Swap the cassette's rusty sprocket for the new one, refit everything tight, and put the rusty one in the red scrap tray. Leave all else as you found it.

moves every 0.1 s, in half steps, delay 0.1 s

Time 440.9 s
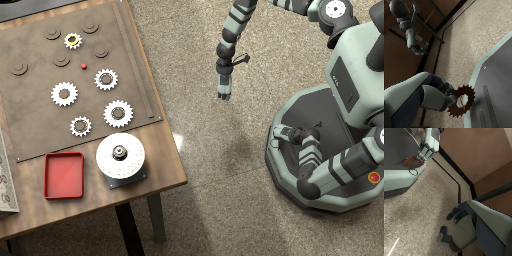C568 R543999494500600500495500400008t514525590i515554592m505537562r492534555e562912545 L594999453500600500583499444000t514466604i520455605m506459605r492463547e601943380

hold
hold
hold
hold
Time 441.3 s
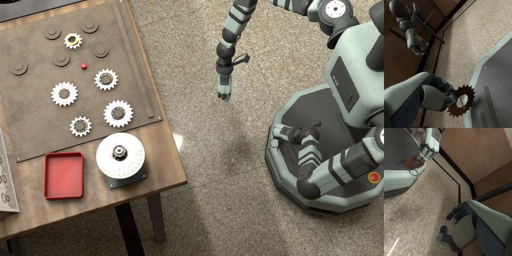C568 R543999494500600500495500400008t514525590i515554592m505537562r492534555e562912545 L594999453500600500583500444000t514466604i520455605m506459605r492463547e601943380

hold
L500498500
L498498502
L496500503
L496500501
L498498500
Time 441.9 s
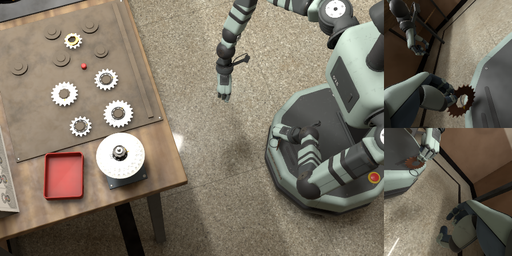C568 R543999494500600500495500400008t514525590i515554592m505537562r492534555e562912545 L593999454500600500583500444000t514466604i520455605m506459605r492463547e601943380

hold
hold
hold
L504496499
L508490497
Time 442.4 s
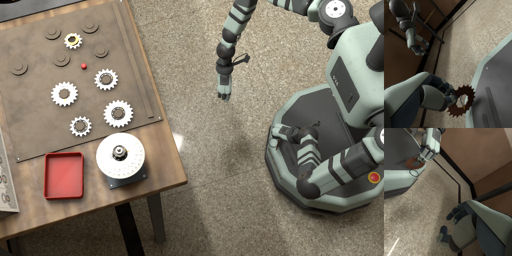C568 R543999494500600500495500400008t514525590i515554592m505537562r492534555e562912545 L593999454500600500583500444000t514466604i520455605m506459605r492463547e601943380

L502482489
L493480481
L481486460
L470492442e501472453
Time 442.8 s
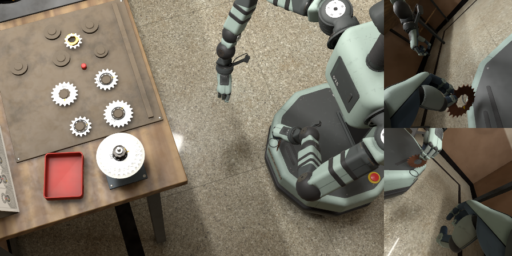C568 R543999494500600500495500400008t514525590i515554592m505537562r492534555e562912545 L593999452500600500583500444000t514466604i520455605m506459605r492463547e600941377

L464496429
L462498425
L462498425
L461498423
